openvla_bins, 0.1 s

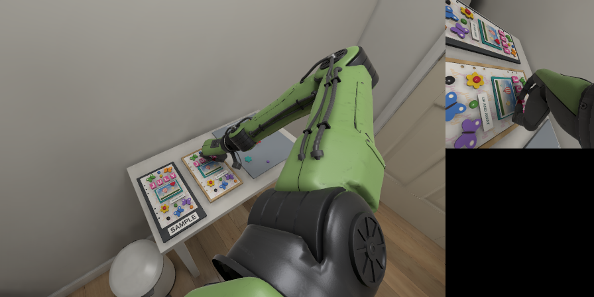R -36 44 754, 3 44 90, -97 -20 13, 5, tips 18 33 107, 19 59 108, 6 45 62, -10 43 56. Base. Head -51 48. Camera 610, 0 -67 -75

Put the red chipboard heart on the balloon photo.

128 130 128 128 128 128 0 128 128 128 128 128 128 128 128 128 128 128 128 128 128 128 128 128
